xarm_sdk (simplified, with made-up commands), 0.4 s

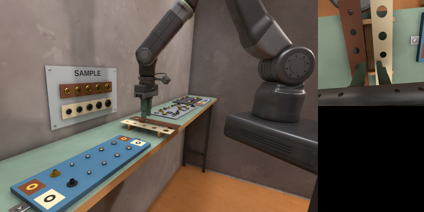R 370 356 64, -1 0 -100, -52 85 0, 24. Base. Camera -217 654 244, 83 -51 -22, -51 -86 5
arm.set_servo_cartesian([370.3, 356.4, 63.5, 179.8, -0.3, -148.5])
arm.set_gripper_position(183)
base.move(0.0, 0.0, 0.0)

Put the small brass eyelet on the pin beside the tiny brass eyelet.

arm.set_servo_cartesian([447.1, 268.7, 63.5, 180.1, -0.2, -148.5])
base.move(0.1, -0.2, 0.0)
